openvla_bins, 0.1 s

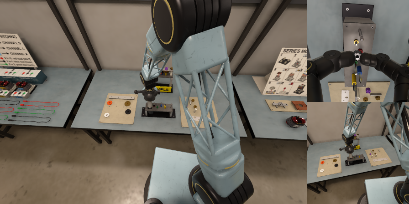R -20 5 938, 2 51 86, 5 -86 51, 6, tips 0 -16 158, 30 95 176, 0 13 160, -30 95 176. Base. Camera 1790, 0 -57 -82

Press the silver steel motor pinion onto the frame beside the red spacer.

128 129 129 128 128 128 0 128 128 128 128 128 128 128 128 128 128 128 128 128 128 128
